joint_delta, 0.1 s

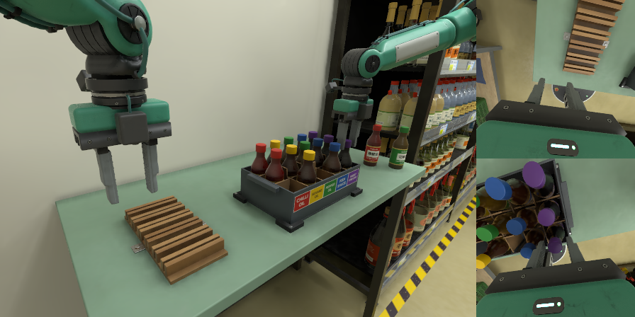R joints 57 54 -96 119 56 -71 71, 408 -234 148, 0 1 -100, 0 -100 -1, 44. L joints 72 72 -113 127 -121 63 -112, 367 340 182, 0 0 -100, 8 -100 0, 44. Torso joints 858. Base. Camera 7 407 353, 77 -53 -35, -56 -83 2

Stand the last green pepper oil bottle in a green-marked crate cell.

R511507508518513484503500 B500500500
